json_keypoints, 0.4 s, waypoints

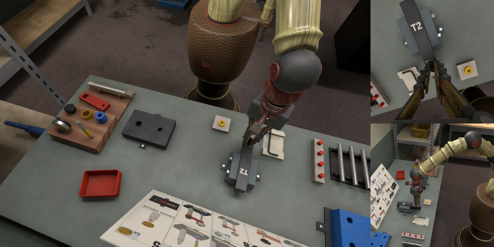R 618 330 96, 0 0 -100, -15 -99 0, 10. Base. Camera 952 272 630, -45 -25 -86, -46 89 -1
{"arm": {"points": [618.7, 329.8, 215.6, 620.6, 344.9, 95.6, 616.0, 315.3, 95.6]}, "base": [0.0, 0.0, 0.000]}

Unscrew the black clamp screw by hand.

{"arm": {"points": [619.6, 329.8, 215.5, 622.3, 350.8, 95.5, 615.9, 309.1, 95.5]}, "base": [0.0, -0.1, 0.000]}
